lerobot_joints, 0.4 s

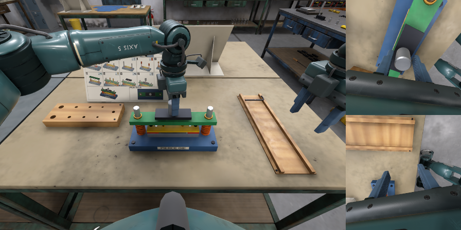R joints 102 71 -84 113 -79 104 -61, 388 -331 212, -1 0 -100, -97 -26 1, 62. L joints 98 10 -94 76 -82 89 167, 497 -2 155, 1 0 -100, -98 -20 -1, 43. Torso joints 365. Base. Head 0 43. Camera 112 0 478, 73 0 -68, 0 -100 0
{"right_j1.pos": 101.7, "right_j2.pos": 71.5, "right_j3.pos": -84.4, "right_j4.pos": 113.5, "right_j5.pos": -79.4, "right_j6.pos": 104.0, "right_j7.pos": -61.3, "right_grip.pos": 56, "left_j1.pos": 98.5, "left_j2.pos": 10.1, "left_j3.pos": -94.3, "left_j4.pos": 76.4, "left_j5.pos": -81.6, "left_j6.pos": 89.3, "left_j7.pos": 167.2, "left_grip.pos": 39, "t1.pos": 365.1, "forward.pos": 0.0, "left.pos": 0.0, "turn_left.pos": 0.0, "pan.pos": 0.0, "tilt.pos": 43.1}

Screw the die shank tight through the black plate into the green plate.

{"right_j1.pos": 101.7, "right_j2.pos": 71.5, "right_j3.pos": -84.4, "right_j4.pos": 113.5, "right_j5.pos": -79.4, "right_j6.pos": 104.0, "right_j7.pos": -61.3, "right_grip.pos": 56, "left_j1.pos": 98.5, "left_j2.pos": 10.1, "left_j3.pos": -94.2, "left_j4.pos": 76.5, "left_j5.pos": -81.6, "left_j6.pos": 89.3, "left_j7.pos": 167.4, "left_grip.pos": 2, "t1.pos": 365.1, "forward.pos": 0.0, "left.pos": 0.0, "turn_left.pos": 0.0, "pan.pos": 0.0, "tilt.pos": 43.1}
